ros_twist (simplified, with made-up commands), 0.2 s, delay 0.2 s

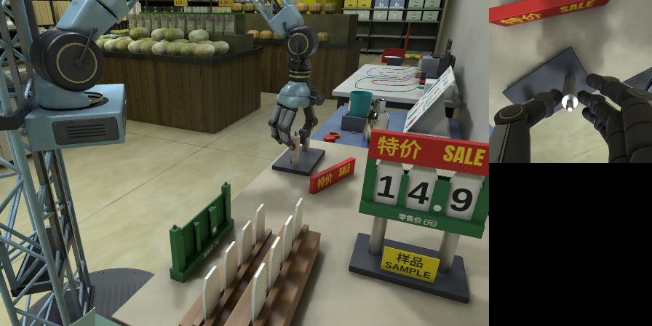R 658 -42 101, -1 0 -100, -97 -23 0, 23, tips 0 -25 176, 30 32 178, 0 20 180, -30 32 178. Camera 228 -975 466, 26 88 -40, 96 -28 0

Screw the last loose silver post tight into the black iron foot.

twist: {linear: {x: 0.000, y: -0.002, z: 0.000}, angular: {x: -0.01, y: 0.01, z: 1.88}}
gripper: {position: 0.035}
thumb: {thumb_x: 0.000, thumb_y: -0.040, thumb_z: 0.002}
index: {index_x: 0.000, index_y: 0.027, index_z: 0.000}
middle: {middle_x: 0.000, middle_y: 0.034, middle_z: -0.005}
ring: {ring_x: 0.000, ring_y: 0.027, ring_z: 0.000}
